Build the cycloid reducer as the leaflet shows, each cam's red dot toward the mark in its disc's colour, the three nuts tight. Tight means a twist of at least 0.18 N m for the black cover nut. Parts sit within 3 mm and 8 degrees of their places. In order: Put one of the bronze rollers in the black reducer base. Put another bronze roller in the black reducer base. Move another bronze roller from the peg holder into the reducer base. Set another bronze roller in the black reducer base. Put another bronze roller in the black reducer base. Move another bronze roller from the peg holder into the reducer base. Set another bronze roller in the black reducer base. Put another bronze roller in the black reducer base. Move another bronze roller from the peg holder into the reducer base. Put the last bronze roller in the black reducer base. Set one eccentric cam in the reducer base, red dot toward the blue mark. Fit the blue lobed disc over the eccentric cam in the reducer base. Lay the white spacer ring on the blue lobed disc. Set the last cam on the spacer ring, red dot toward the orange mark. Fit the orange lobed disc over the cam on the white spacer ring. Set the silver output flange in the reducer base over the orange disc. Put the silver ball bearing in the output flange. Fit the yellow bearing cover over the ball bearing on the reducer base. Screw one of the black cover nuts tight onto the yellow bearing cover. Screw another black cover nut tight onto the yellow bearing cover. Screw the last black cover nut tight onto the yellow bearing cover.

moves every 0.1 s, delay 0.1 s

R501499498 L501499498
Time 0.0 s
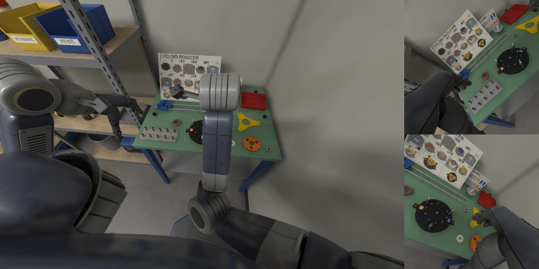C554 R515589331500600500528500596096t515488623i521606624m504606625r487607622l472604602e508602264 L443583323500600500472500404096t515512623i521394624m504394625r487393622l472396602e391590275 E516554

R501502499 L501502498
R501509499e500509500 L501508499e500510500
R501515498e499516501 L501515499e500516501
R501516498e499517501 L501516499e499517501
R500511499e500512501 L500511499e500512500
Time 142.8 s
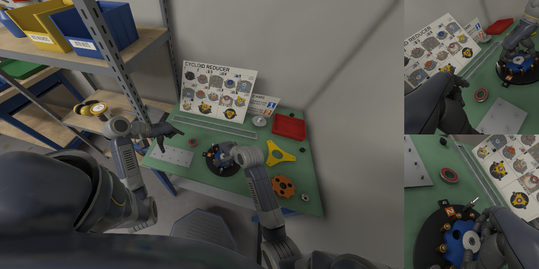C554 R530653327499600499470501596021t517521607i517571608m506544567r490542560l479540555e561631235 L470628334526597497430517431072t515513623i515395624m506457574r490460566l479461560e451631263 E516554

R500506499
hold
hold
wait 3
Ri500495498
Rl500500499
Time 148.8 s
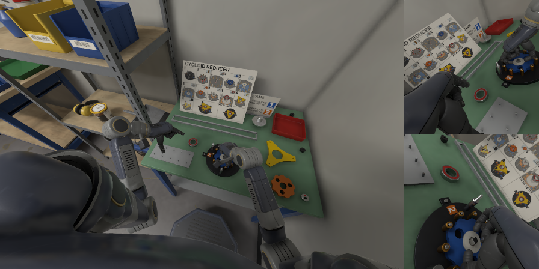C554 R530655327499600499470500596022t516521607i517571607m506545565r490542557l479541552e560631234 L470628334526597497430517431072t515513623i515395624m506457574r490460566l479461560e451631263 E516554

Rt500496500i500504500
Rt499495500i499505500
Ri499505500
Rt499497501
hold
R501495499
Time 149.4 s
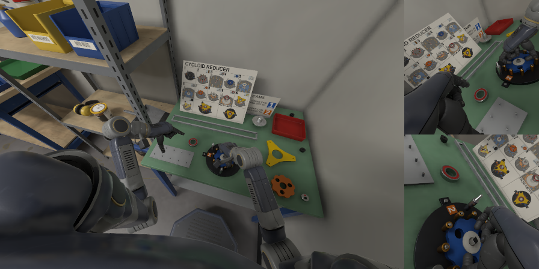C554 R530655327499600499471500596030t515516607i516577607m506545565r490542557l479541552e560631234 L470628334526597497430517431072t515513623i515395624m506457574r490460566l479461560e451631263 E516554

R501488499t500498500i500499500
R500482499501500500500t501500499i500500501m500499503r500500502l500499502
R500480499t501501499m500499505r500499504l500499504
R500479499m500500506l500499503
R500479499t500501500m500500506
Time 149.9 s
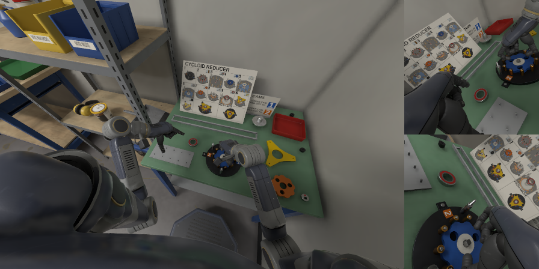C554 R530647327500600500470500596030t516516607i516577608m506544569r490542560l479540555e561631238 L470628334526597497430517431072t515513623i515395624m506457574r490460566l479461560e451631263 E516554

R500487499r500500502l500500502
R500495499
Rm500500501r500500502
R500499499r500500502l500500502
Rr500500502
hold
Rr500499501
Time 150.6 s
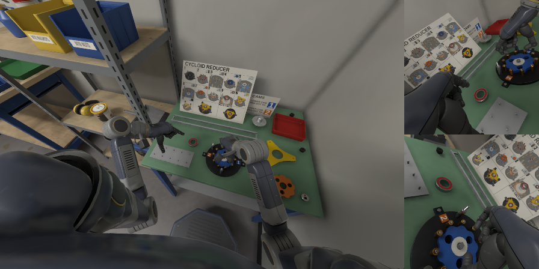C554 R530643327500600500470500596029t516516607i516577608m506544574r490541565l478539559e562631240 L470628334526597497430517431072t515513623i515395624m506457574r490460566l479461560e451631263 E516554

Rr500499501l501499501
hold
Rt501499502i500502503m500500502
Rt502493510i501510512m499502518
Rt502484516i503520516m499518539
Rt497476512i504523510m500551545
Rt500480505i506515503m501554530
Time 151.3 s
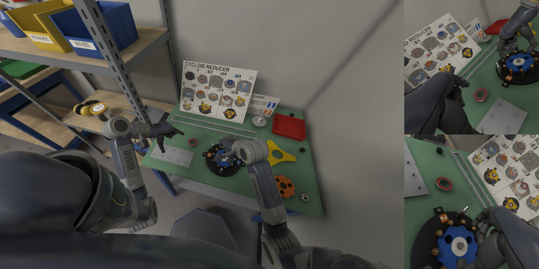C554 R530643327500600500470500596067t517499623i519599624m505564616r490540566l479539560e562631240 L470628334526597497430517431072t515513623i515395624m506457574r490460566l479461560e451631263 E516554

Rt499489500i505503501m501537509
Rt499496499i503501500m501519500
hold
Rt499499500
hold
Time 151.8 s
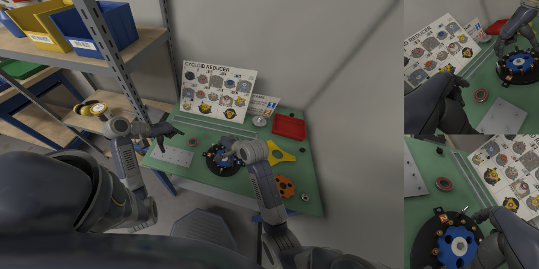C554 R530643327500600500470500596096t515488623i523605624m506606625r490540566l479539560e562631240 L470628334526597497430517431072t515513623i515395624m506457574r490460566l479461560e451631263 E516554

hold
hold
R506490496500502500500t500502501i500497501m500498500
R514481491500505500500t500510501i500486501m500489500
R526481484500510500500t500511501i500485501m500487500
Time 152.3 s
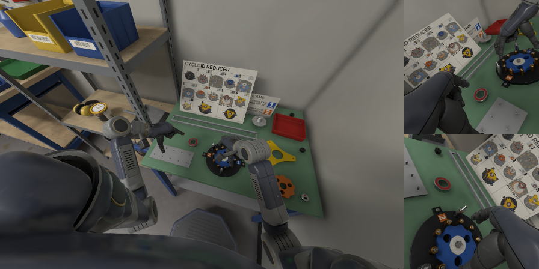C554 R533638326500600500474500597094t515492624i523599626m506602625r490540566l479539560e562631240 L470628334526597497430517431072t515513623i515395624m506457574r490460566l479461560e451631263 E516554

R537485478500515500500t500513500i500489500m500488500
R543490475500517500500t500512500i500489500m500488500
R544495474500518500500t500513500i500489500m500488500
R545499474499518500500t500514500i500489500m500488500
R545501474499518499500t500503500i501500500m500499500
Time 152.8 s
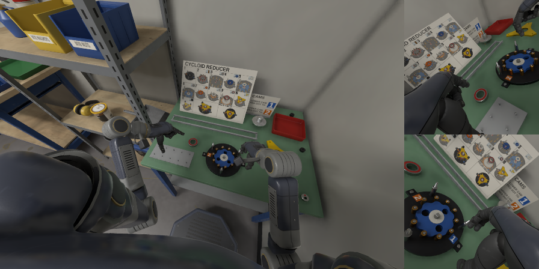C554 R555634313499600500505500600053t515513624i523579626m506581625r490540566l479539560e557632227 L469628334526597497430517431072t515513623i515395624m506457574r490460566l479461560e451631263 E516554

R544503474500518499500t501508499i500497499m500497499r500500499l500500499
R544504474500518500500t500503500i500497500m500495500r500500501l500501500
R544505474500518500500t500503500i500496500m500495500r500500501l500500501
R544506475500518499500i501500500m500500501l500500501
R544508474499518499500t500509499i500496499m500497499r500500499l500500499
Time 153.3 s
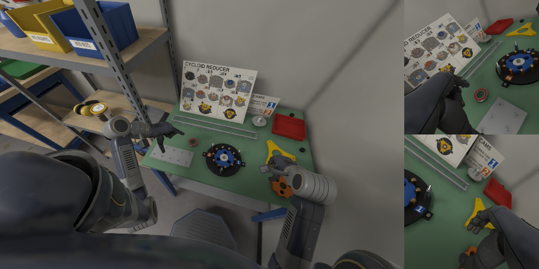C554 R580636299499600501539500592044t515518624i524576625m506577625r490540566l479539560e548630216 L470628334526597497430517431072t515513623i515395624m506457574r490460566l479461560e451631263 E516554

R544509474499518500500t500501500i500499500m500498500r499500500l500500499
R543511475500517500500t500505500i499496500m500496500r500500499
R543512475500517499500t500496501i500501501m500500501r500500501
R542514475500517499500
R539516477500516499500i500502500
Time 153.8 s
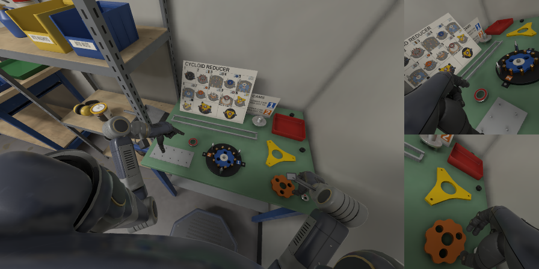C554 R604643285499600501567500574040t515520625i524574626m506575625r490540566l478539559e542629215 L470628334526597497430517431072t515513623i515395624m506457574r490460566l479461560e451631263 E516554

R531517482500513499500
R520516488500508500500
R509510493500504500500
hold
R500500499
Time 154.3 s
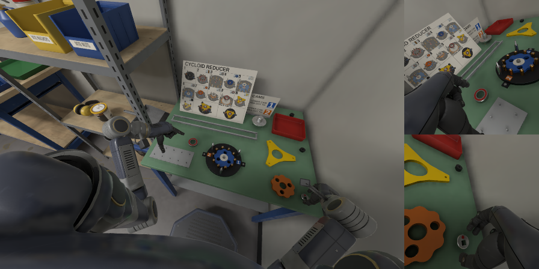C554 R613650280499600501577500564041t515519625i523575625m506575626r490540567l478539559e540629216 L469628334526597497430517431072t515513623i515395624m506457574r490460566l479461560e451631263 E516554

hold
hold
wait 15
R501506502499500500500
R502512505499500499500
R502513504
